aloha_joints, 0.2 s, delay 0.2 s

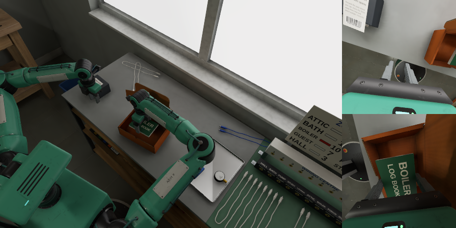R joints 103 18 -99 95 102 -84 -12, 566 -6 906, -1 -1 -100, 100 -6 -1, 89. L joints 109 54 -95 109 104 -96 52, 535 272 982, -1 0 -100, -5 -100 0, 32. Torso joints 506. Base. Camera 46 -413 1888, 54 26 -80, 47 -88 4
[1.910, 0.945, -1.661, 1.908, 1.821, -1.682, 0.913, 0.29, 1.799, 0.318, -1.732, 1.650, 1.781, -1.473, -0.206, 0.81, 0.506, 0.000, 0.000, 0.000]

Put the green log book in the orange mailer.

[1.910, 0.944, -1.662, 1.907, 1.821, -1.682, 0.913, 0.29, 1.743, 0.319, -1.758, 1.662, 1.719, -1.426, -0.201, 0.72, 0.507, 0.000, 0.000, 0.000]
